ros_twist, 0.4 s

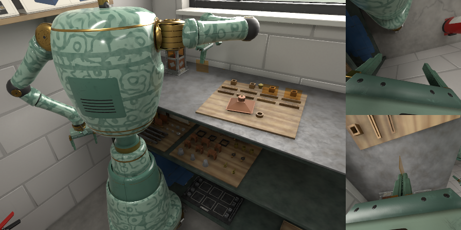R 436 -333 1041, 6 13 -99, -90 43 0, 1. L 131 324 646, 1 1 -100, -56 83 1, 110. Base. Camera -817 -393 1497, 82 16 -54, 16 -99 -6

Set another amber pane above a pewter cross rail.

right_twist: {linear: {x: 0.034, y: 0.234, z: 0.066}, angular: {x: -0.02, y: 0.01, z: -0.03}}
right_gripper: {position: 0.000}
left_twist: {linear: {x: 0.000, y: 0.000, z: 0.000}, angular: {x: 0.00, y: 0.00, z: 0.00}}
left_gripper: {position: 0.110}
cmd_vel: {linear: {x: 0.000, y: 0.000}, angular: {z: 0.000}}
